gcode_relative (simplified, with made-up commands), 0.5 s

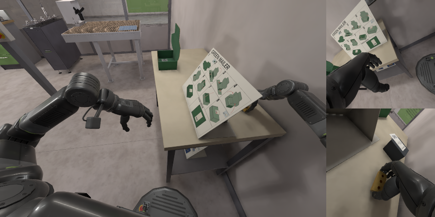R 652 -333 904, 1 0 -100, 89 46 1, 67, tips 15 8 125, 21 89 126, 4 89 125, -13 82 121, -28 86 110. L 317 176 1006, -1 -1 -100, -52 86 0, 69, tips 15 -5 124, 21 -88 125, 4 -89 126, -12 -89 122, -27 -91 109. Base. Head 13 45. Camera 92 18 1384, 66 16 -73, 23 -97 -1

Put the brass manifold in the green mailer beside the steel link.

T1 G91 G1 X-0.9 Y-0.1 Z33.0 A0.0 B0.0 C0.0 S51.9
T1 M100 (index) -0.5 -1.4 0.3
T1 M100 (ring) 0.0 0.7 0.2
T2 G91 G1 X-0.8 Y0.0 Z0.2 A0.0 B0.0 C0.0 S68.5
